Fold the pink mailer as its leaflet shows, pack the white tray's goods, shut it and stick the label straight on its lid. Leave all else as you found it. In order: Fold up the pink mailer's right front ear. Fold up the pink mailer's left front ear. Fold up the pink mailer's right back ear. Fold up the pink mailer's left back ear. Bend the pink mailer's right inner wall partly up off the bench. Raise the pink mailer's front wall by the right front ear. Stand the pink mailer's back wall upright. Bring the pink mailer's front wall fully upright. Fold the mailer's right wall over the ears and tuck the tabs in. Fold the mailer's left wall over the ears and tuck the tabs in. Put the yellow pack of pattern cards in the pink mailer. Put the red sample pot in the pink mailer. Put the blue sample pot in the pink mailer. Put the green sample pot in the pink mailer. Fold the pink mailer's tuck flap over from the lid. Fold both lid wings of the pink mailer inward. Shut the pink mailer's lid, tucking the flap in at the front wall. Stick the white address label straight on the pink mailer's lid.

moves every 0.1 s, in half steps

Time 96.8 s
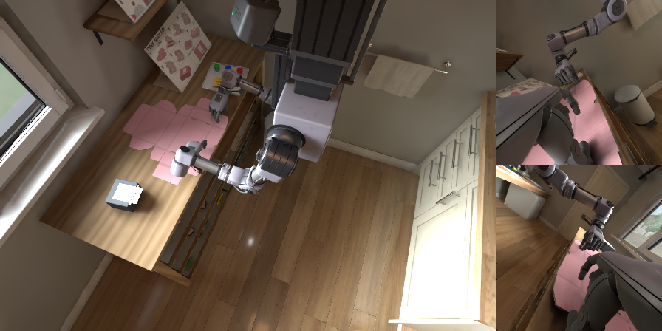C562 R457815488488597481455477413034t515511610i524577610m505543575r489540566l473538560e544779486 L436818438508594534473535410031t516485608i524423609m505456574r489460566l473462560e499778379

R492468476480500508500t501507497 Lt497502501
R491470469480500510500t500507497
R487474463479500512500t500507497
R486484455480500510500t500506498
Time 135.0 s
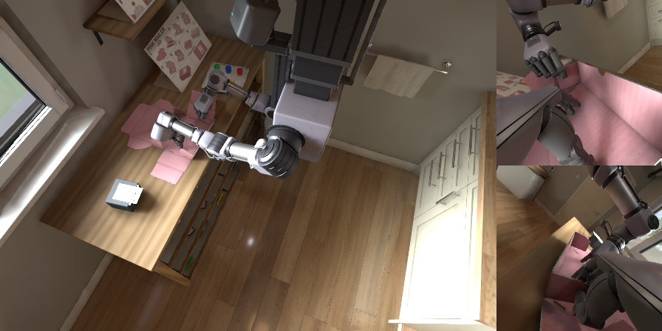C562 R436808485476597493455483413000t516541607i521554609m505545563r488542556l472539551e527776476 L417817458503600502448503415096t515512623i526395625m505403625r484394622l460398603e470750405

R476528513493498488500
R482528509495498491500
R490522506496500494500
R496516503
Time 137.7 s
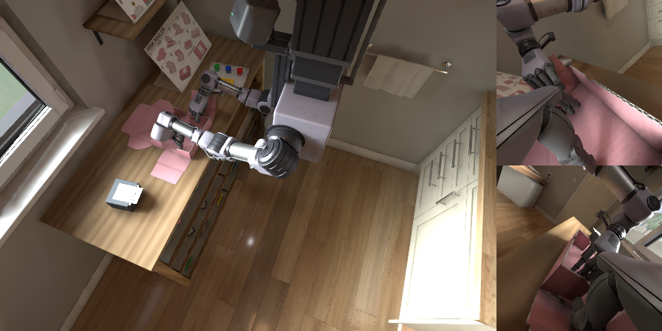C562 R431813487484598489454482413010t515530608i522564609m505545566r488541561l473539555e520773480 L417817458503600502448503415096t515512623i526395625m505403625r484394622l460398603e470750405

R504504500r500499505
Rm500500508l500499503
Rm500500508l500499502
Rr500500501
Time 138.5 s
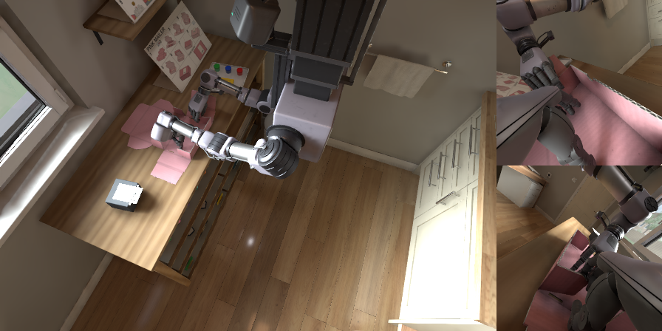C562 R431811487484598488454482413016t515525609i523568609m505544580r489540566l473538559e519772480 L417817458503600502448503415096t515512623i526395625m505403625r484394622l460398603e470750405

R501456503m500501499
R494444504502500501500m500499495
R477440511502500505500
R459446516505502509500
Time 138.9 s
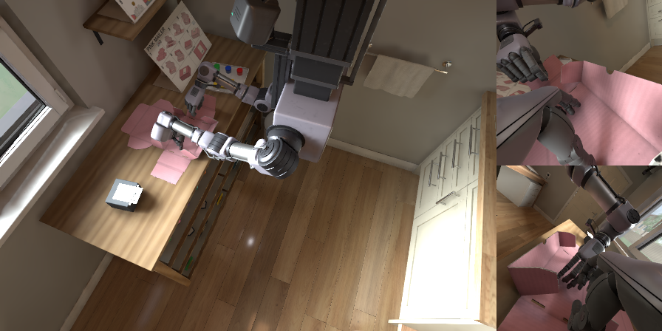C562 R427799489481598490454482413015t515525609i523568609m505544575r489540566l473538559e517771481 L417817458503600502448503414096t515512623i526395625m505403625r484394622l460398603e470750405

R441460525506502512500
R425474531507502517500m500500499
R416490535508504520500
R417504533508504520500
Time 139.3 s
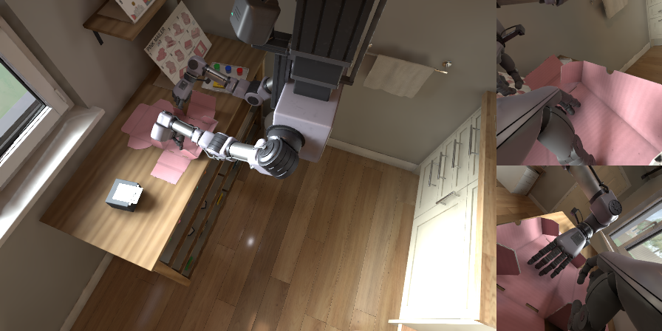C562 R412794495471595495455481413015t515525609i523568609m505544574r489540566l473538559e506763485 L417817458503600502448503415096t515512623i526395625m505403625r484394622l460398603e470750405

R426520529507504517500
R440534524506504514500
R462538515506502512500
R480532510
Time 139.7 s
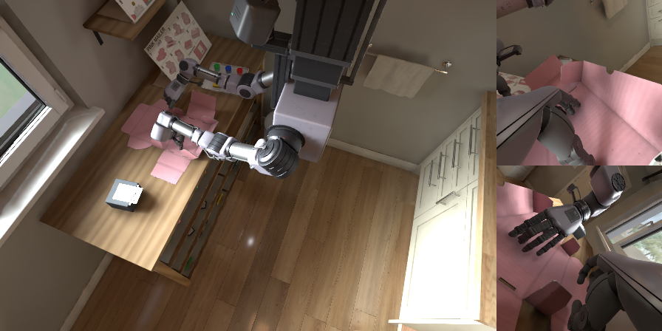C562 R397800500460592500455480413015t515525609i523568609m505544574r489540566l473538559e497754488 L417817458503600502448503415096t515512623i526395625m505403625r484394622l460398603e470750405

R494520504
hold
R503504499
hold
hold
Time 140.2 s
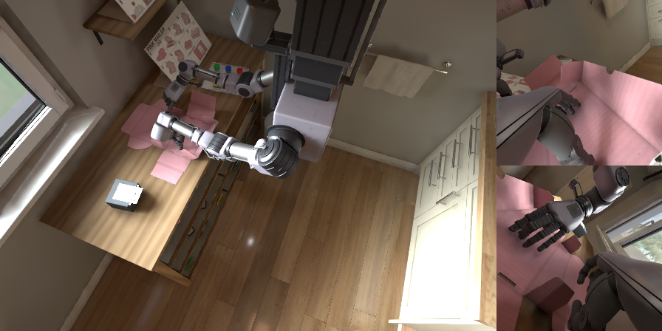C562 R396802501460592500455480413015t515525609i523568609m505544574r489540566l473538559e496752488 L417817458503600502448503414096t515512623i526395625m505403625r484394622l460398603e470750405

R504510500503502499500
R504520500505502498500
R504532500508500497500
R506536501509500495500
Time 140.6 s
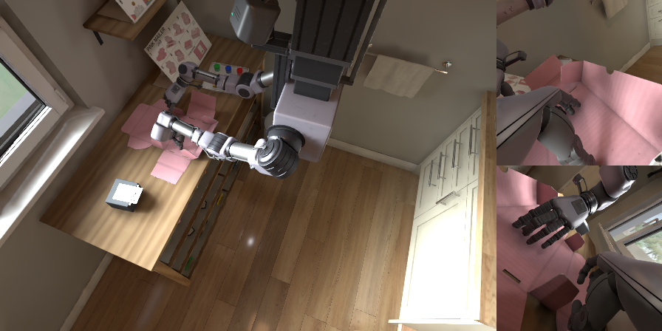C562 R396805501461592504454484412015t515525609i523568609m505544574r489540566l473538559e495752487 L417817458503600502448503415096t515512623i526395625m505403625r484394622l460398603e470750405

R507532499507500495500
R504524500506500496500
R504514502
hold
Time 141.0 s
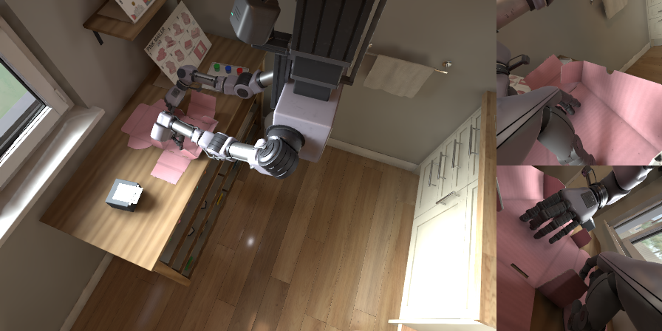C562 R396809501463593507454489412015t515525609i523568609m505544573r489540566l473538559e494751486 L417817458503600502448503415096t515512623i526395625m505403625r484394622l460398603e470750405

R509510500501500498500
R509510500m500499502
hold
Rt500501500i500499501
Rt500505500i500496501m500500501
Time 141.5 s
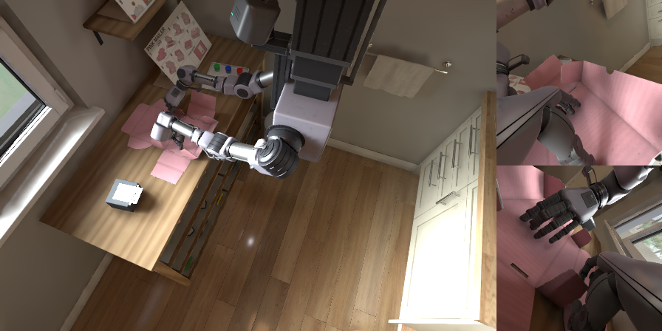C562 R396809501463593508454489412015t515526609i523567609m505543573r489540566l473538559e494751486 L417817458503600502448503415096t515512623i526395625m505403625r484394622l460398603e470750405

Ri499495500
Ri499494500
Ri499494500
Rt500501500i499495500
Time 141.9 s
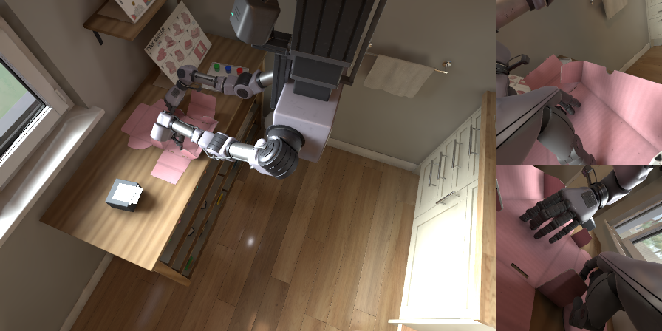C562 R396809501463593508454489412006t515530609i522560610m505544573r489540566l473538559e494751486 L417817458503600502448503415096t515512623i526395625m505403625r484394622l460398603e470750405

Rt500502500i499494500
Rt500503500i500494500
Rt500504500i500494500
Rt500504499i500500499
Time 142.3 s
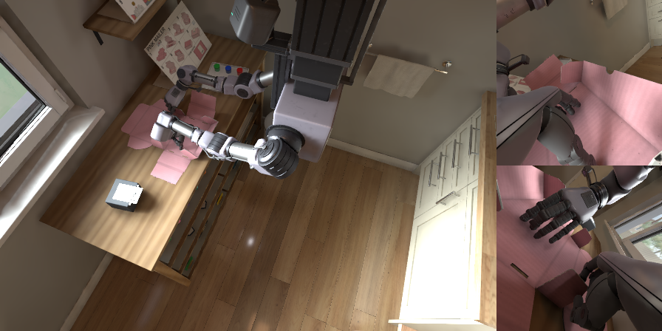C562 R396809501463593508454489412000t516534609i522555611m505543573r489540566l473538559e494751486 L417817458503600502448503415096t515512623i526395625m505403625r484394622l460398603e470750405

Rt500504500
Rt500504500
Rt500504500
Rt500504500
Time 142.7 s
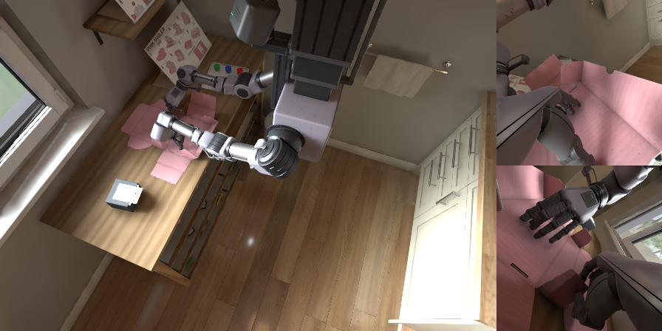C562 R396809501463593508454489412000t516539609i522556610m505544573r489540566l473538559e494751486 L417817458503600502448503415096t515512623i526395625m505403625r484394622l460398603e470750405

Rt500504500
Rt500502500
Rt501501498i500496498m500500501r500500499
Rt501505496i500493496m500500498r500500497l500500498
Rt501508495i499490494m500500497
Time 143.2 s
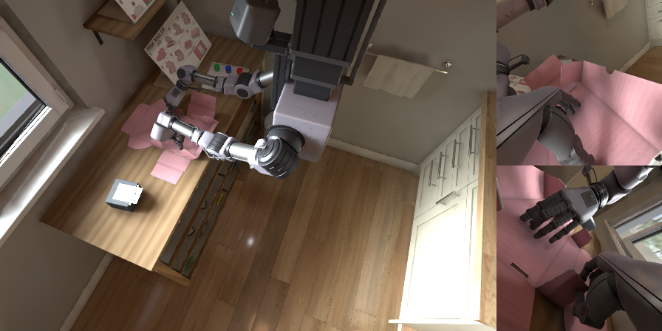C562 R396810501463593508454489412000t516540608i522555609m505544572r489540564l473538558e494751486 L417817458503600502448503415096t515512623i526395625m505403625r484394622l460398603e470750405

Rm500500497r500500497l500500497
Rm500500497r500500497
Rt502509496m500500497l500500498
Rm500500497r500500497l500500498
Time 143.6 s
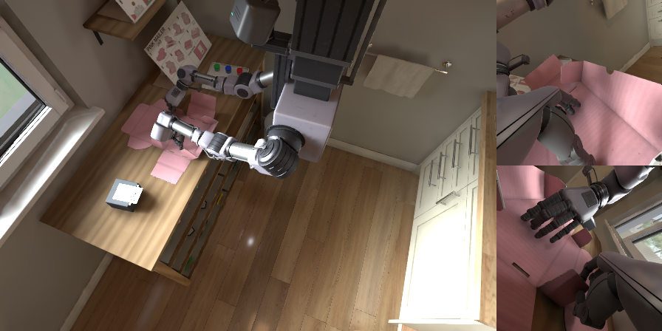C562 R396810501463593508454490412000t515541607i522554609m505544568r489540561l473538556e494751486 L417817458503600502448503415096t515512623i526395625m505403625r484394622l460398603e470750405

R512506499t502508496m500500497l500500498
R517500497m500500497r500501497l500501498
R528494493
R536490491m500501498r500501498l500501498
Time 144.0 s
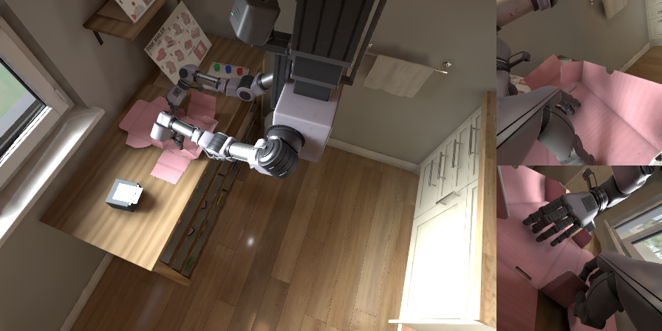C562 R399808501463593508454490412000t514541607i522554609m505544564r488541558l473538553e497755485 L417817458504600502448503415096t515512623i526395625m505403625r484394622l460398603e470750405

R542490487
R547492485
R551498482t504509496m500500499r500501499l500501499
R549502481499500497500
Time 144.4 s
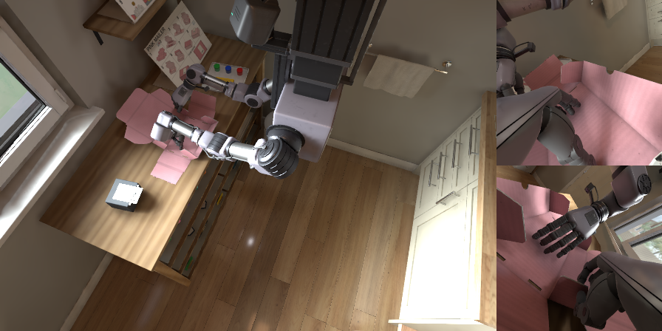C562 R407805498463592509454489412000t514541607i522554609m505545563r488542556l472539552e505763482 L417817458504600502448503415096t515512623i526395625m505403625r484394622l460398603e470750405

R550508480498500495500
R550516480496498494500
R547522480495498491500
R543528481494498488500
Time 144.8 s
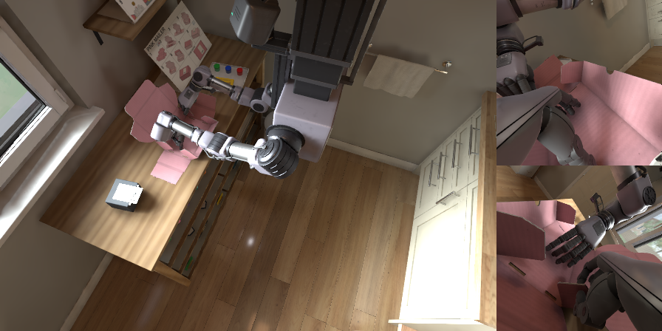C562 R416807495467594507453490412000t514541607i522555609m505545563r488542556l472540551e512768479 L417817458504600502448503415096t515512623i526395625m505403625r484394622l460398603e470750405

R537532482493496488500
R531532486494496490500
R525530490495498491500
R517522493
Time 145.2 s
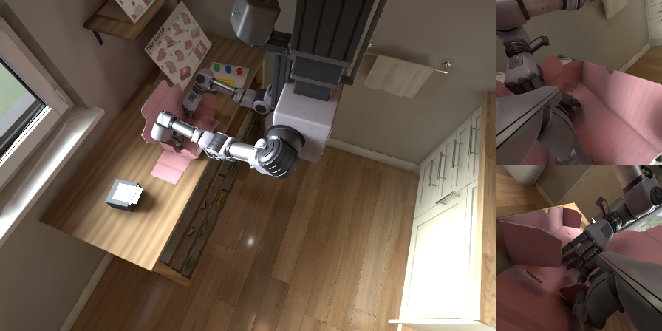C562 R420811492472596503453490412000t514541608i522555609m505546561r488542556l472540551e514770478 L417817458503600502448503415096t515512623i526395625m505403625r484394622l460398603e470750405

R511518496
R508516497497498496500
hold
hold
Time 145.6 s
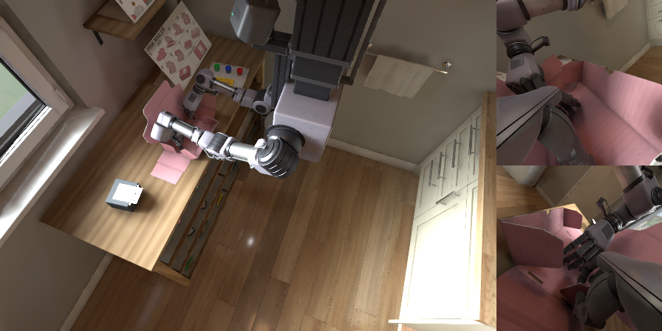C562 R421811492472596503454489412000t514541608i522554609m505546561r488542556l472540551e515770478 L417817458503600502448503415096t515512623i526395625m505403625r484394622l460398603e470750405

R509518495
R511522496
R511526496
R511526496498500495500
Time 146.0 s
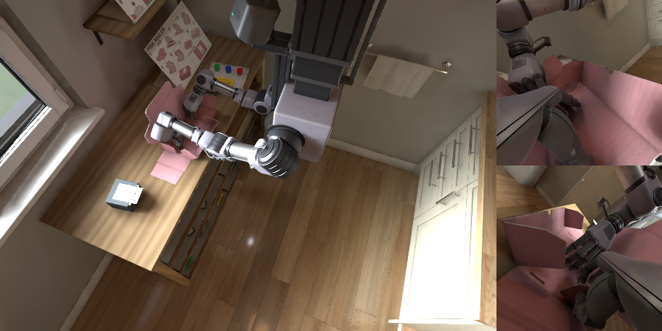C562 R421812492472596503454489412000t514540608i521554609m505546560r488542556l472540551e515770478 L417817458503600502448503415096t515512623i526395625m505403625r484394622l460398603e470750405

hold
hold
R507522499
hold
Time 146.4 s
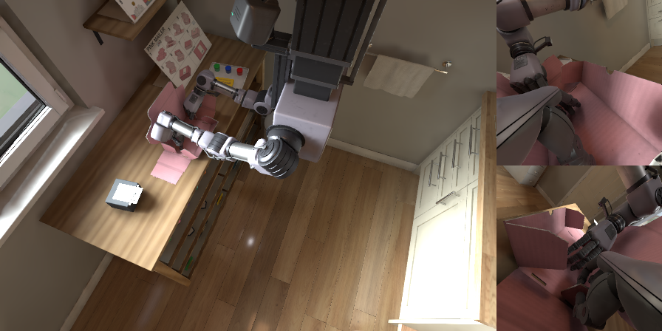C562 R422813491472596503454489412000t514540608i521553609m505546560r488542556l472540551e516771478 L417817458503600502448503415096t515512623i526395625m505403625r484394622l460398603e470750405

hold
Lm500492501
L512510494496500498500t500502499i500498499m500490500r500498499l500499499
L511494492500500496500t500508497i501492497m500486498r499493496l499494496
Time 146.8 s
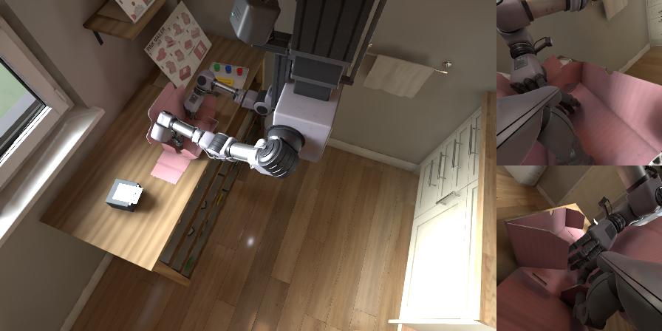C562 R422813491472596503454490412000t514540609i521553609m505546560r488542556l472540551e516771477 L417817458504600502448504415096t514512623i526395624m505400625r484394622l460398603e470751405

R504520500 L505462489505500494500t501513494i502486492m500484494r499489494l498492494
L495430487512498494500t501512494m500488493r499492495l498492494
L495420482512494493500t500507496i501492494m500491494r499493495l498493494
L501428480510490489500i500498498m500495497
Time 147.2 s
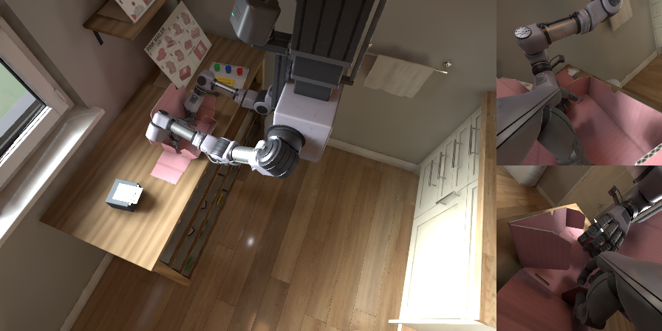C562 R422813492472596503454490412000t514540609i521553608m505546560r488542556l472540551e516771478 L418803455509599510451513414096t515526617i527381616m505382617r483382614l458387595e472755402

L500446478505482485500
L501462476502476481500
L501478474499472479500
L501488476499468479500
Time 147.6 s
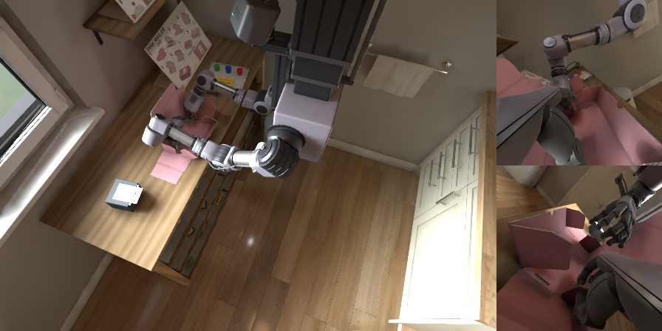C562 R422813492473596503454490412000t514540609i521553608m505546560r488542556l472540551e515771478 L418796451518597514467519407096t515526616i527381616m505380617r483380613l457386594e474759397

L500492478499468479500
L500494478499470479500
L497494479499470479500
L496496480499470479500
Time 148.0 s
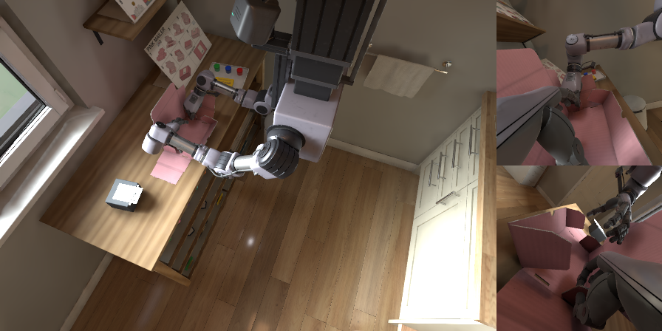C562 R422813492473596503454490412000t514540609i521553608m505546560r488542556l472540551e515771478 L418793446530593519496521402096t515526616i527381616m505380617r483380613l457386594e475763391

L498496481501470480500
L499498479501470480500
L498498481498470481500
L495498482499470479500
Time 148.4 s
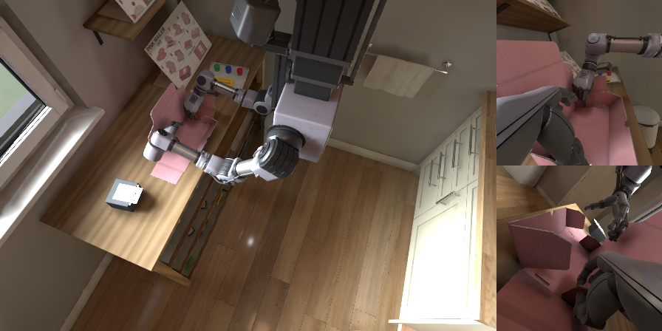C562 R422813492473596503454490412000t514540609i521553608m505546560r488542556l472540551e515771478 L417792442538588527522519404096t515526616i527381616m505380617r483380613l457386594e478767385

L495498482501470480500
L495498482501470480500
L497500483499470479500
L494500484499470479500
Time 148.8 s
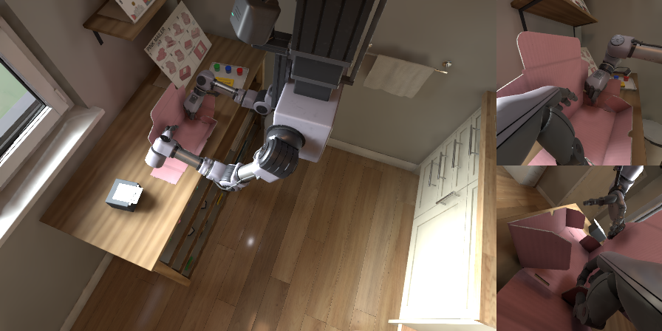C562 R422813492473596503454490412000t514540609i521553608m505546560r488542556l472540551e515771478 L416791439545582536546514412096t515526616i527381616m505380617r483380613l457386594e481770380

L495502487501470480500
L496502485501470480500
L494502484499470479500
L493500488499470479500
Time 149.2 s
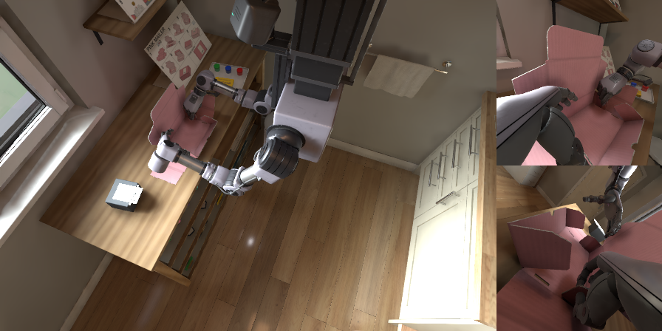C562 R422813492473596503454490412000t514540609i521553608m505546560r488542556l472540551e515771478 L415791436547575547566505425096t515526616i527381616m505380617r483380613l457386594e484773376

L494502488500470478500
L494504488501472479500
L493502488501472480500
L493504488499470479500
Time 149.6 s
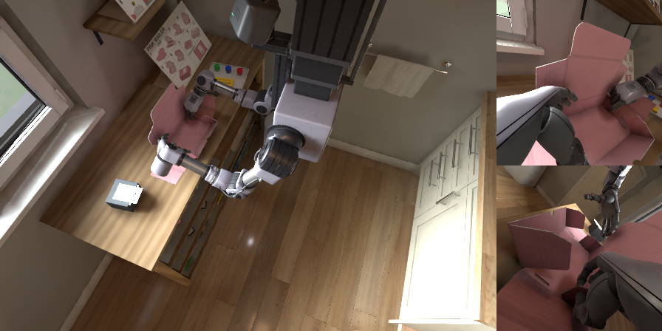C562 R422813492473596503454490412000t514540609i521553608m505546560r488542556l472540551e515771478 L413791434547567557581493442096t515526616i527381616m505380617r483380613l457386594e487775373

L494504490499470479500
L493504492500470478500
L492508494500472478500
L489508495499472479500
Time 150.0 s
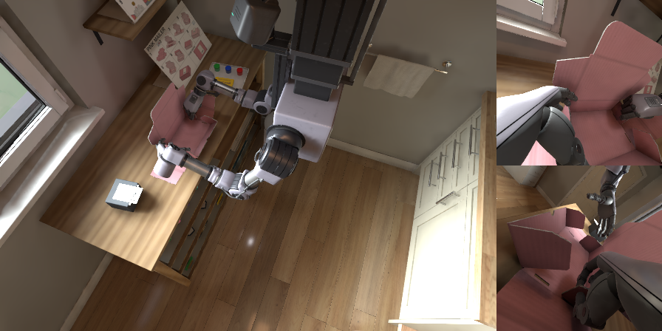C562 R422813492473596503454490412000t514540609i521553608m505546560r488542556l472540551e515771478 L411792433544560567590478461096t515526616i527381616m505380617r483380613l457386594e490776373

L492512498499474479500
L494514499500476482500
L497514501500482487500
L499512502500490491500
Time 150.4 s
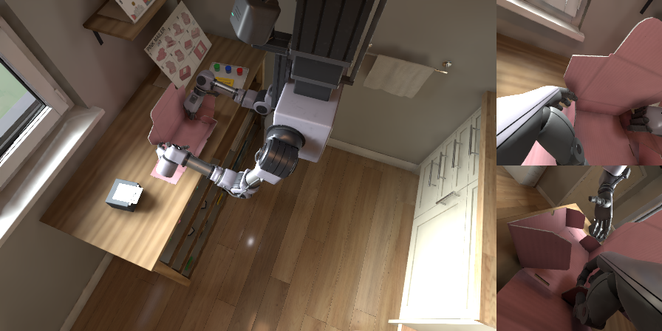C562 R422813492473596503454490412000t514540609i521553608m505546560r488542556l472540551e515771478 L409794434539555574591467476096t515526616i527381616m505380617r483380613l457386594e492776374

L499508502
L500504500500498500500
hold
hold
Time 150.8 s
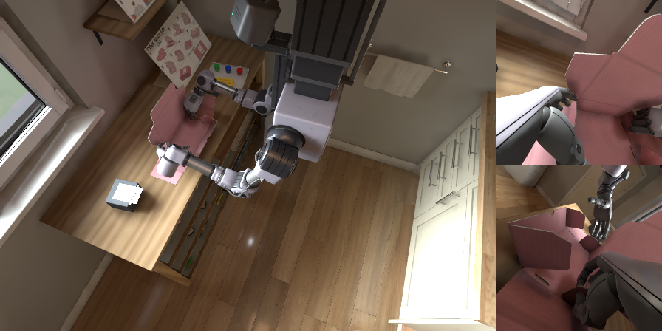C562 R422813492473596503454490412000t514540609i521553608m505546560r488542556l472540551e515771478 L409795434539554574591467477096t515526616i527381616m505380617r483380613l457386594e492776375

hold
hold
hold
L504500497
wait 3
L500506509
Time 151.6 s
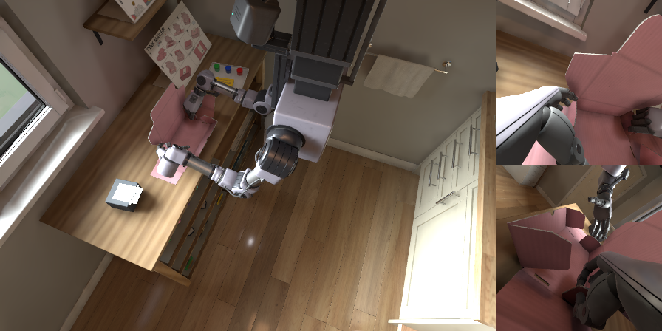C562 R422813492473596503454490412000t514540609i521553608m505546560r488542556l472540551e515771478 L409795434539554574591467477096t515526616i527381616m505380617r483380613l457386594e492777375

L500512518
L501518525
L504522524498498499500
L504522515
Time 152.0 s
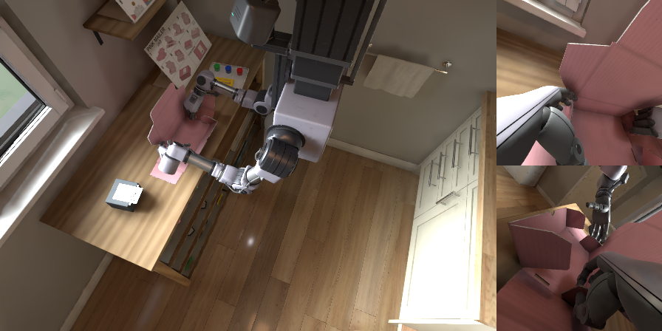C562 R422813492473596503454490412000t514540609i521553608m505546560r488542556l472540551e515771478 L409798438538555574592467478096t515526616i527381616m505379616r483380613l457386594e493776379

L504524506
L505522503m500502501
L508524502
Li500497498
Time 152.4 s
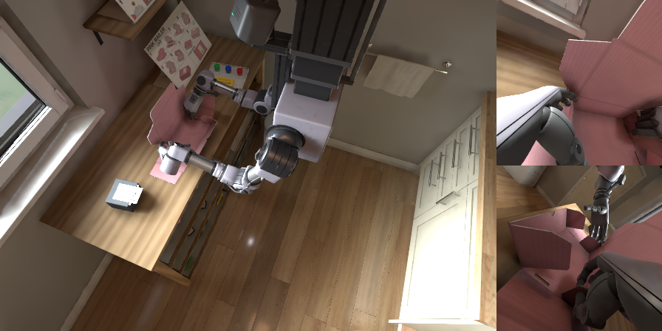C562 R422813492473596503454489412000t514540609i521553608m505546560r488542556l472540551e515770478 L408800439535556575593470478096t515526616i527384617m505381616r483380613l457386594e494776379

Lm500500501
L509520500i500496498
Li500495498
Lm500500501
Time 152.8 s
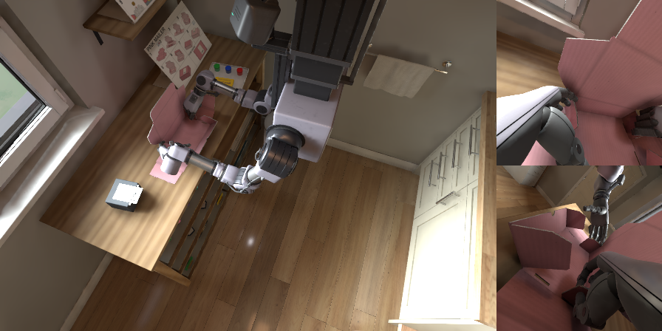C562 R422813492473596503454490412000t514540609i521553608m505546560r488542556l472540551e515771478 L408801440535555575593471478096t515526616i527383617m505380617r483380613l457386594e494776379

hold
Li501495498
R504502497500500500500 Lm500500501
Li501495497
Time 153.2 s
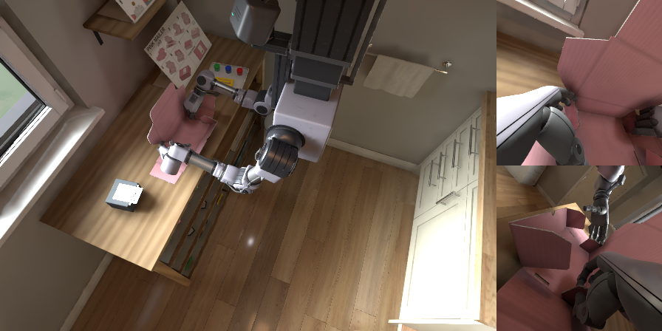C562 R422813492472596504454490412000t514540609i521553609m505545560r488542556l472540551e516771478 L408801440536555575593471477096t515526616i527381617m505380617r483380613l457386594e494776379

hold
hold
R503502499500500500500
hold
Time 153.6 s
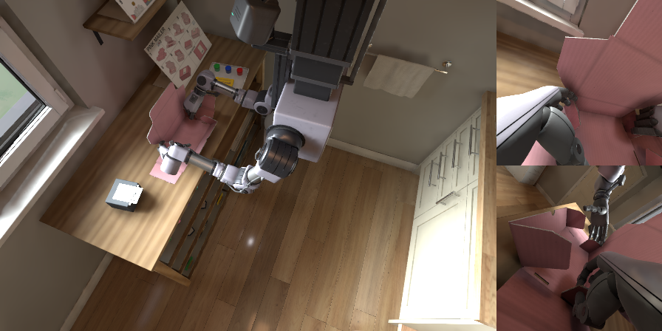C562 R422813492471596504453490412000t515540609i521553609m505545561r488542556l472540551e516771478 L408801440536555575593471477096t515526616i527381616m505379617r483380613l457386594e494776379

Lm500501502
R502502496
R503502499500500500500
Lm500502501
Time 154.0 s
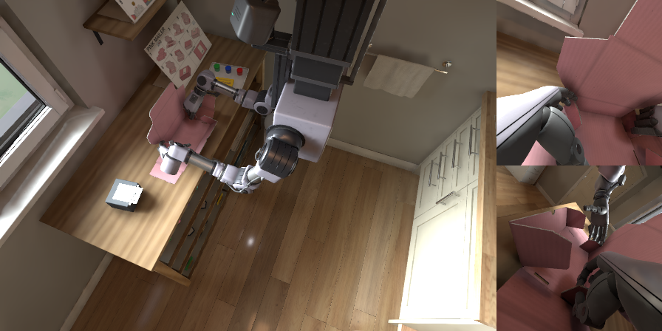C562 R422813492471596504453490412000t515540609i521553609m505545561r488542556l472540551e516771478 L408800440536555575593471477096t515526616i527381616m505379617r483380613l457386594e494776380

hold
R502502496
hold
Rt501506497i500496498m500500501
Rt500501500i500499500
Rt500499500i500501500m500500501 Li500497499
Rm500500501 Lm500503501
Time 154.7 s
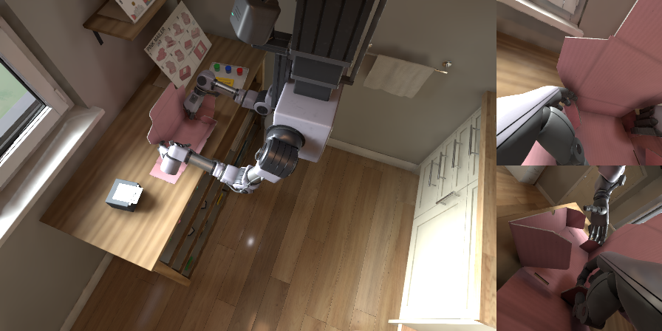C562 R422813492471596504453490412000t514539609i521554609m505545561r488542556l472540551e516771477 L409801440536555575593471477096t515526616i527381616m505379617r483380613l457386594e494776379

Rt500499499i500501499m500500499
Rt500499499i500501499m500500499
Rt501495500i501505500m500500501
Rt501490500i501508501m500499505r500499505l500499504
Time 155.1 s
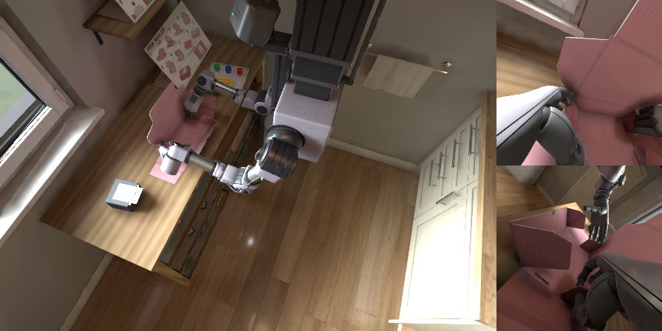C562 R422813492471596504454490412000t514537609i522556608m505545561r488542556l472540551e516771477 L408801440536555575593471477096t515526616i527381616m505380617r483380613l457386594e494776379

Rt501488501i501510501m500499508l501498505
Rt501491500i501508501m500499512r500499505l501498505
Rt500496499r500499505l500499504
Rt500499499i500502500m500499511r500499505l500500503 Li500497498
